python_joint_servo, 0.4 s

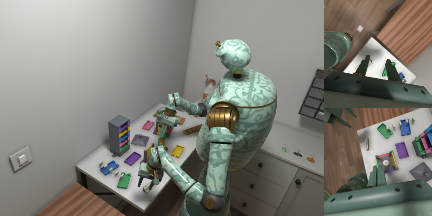R joints 28 3 -49 114 77 -122 32, 333 73 214, 10 47 -88, 97 -25 -3, 1. L joints -15 37 0 129 63 -115 -13, 304 357 121, 24 11 -97, 92 29 26, 45. Torso joints 499. Base. Camera -2 1086 1082, 27 -79 -54, -93 -37 7
right.servo_j([0.486, 0.056, -0.857, 1.985, 1.343, -2.134, 0.559])
right.gripper.move(0.001)
left.servo_j([-0.267, 0.645, -0.004, 2.246, 1.104, -2.007, -0.224])
left.gripper.move(0.045)
torso.move(0.499)
base.move(0.000, 0.000, 0.000)

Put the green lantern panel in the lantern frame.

right.servo_j([0.467, 0.052, -0.875, 1.977, 1.288, -2.073, 0.467])
right.gripper.move(0.000)
left.servo_j([-0.268, 0.645, -0.004, 2.247, 1.104, -2.006, -0.224])
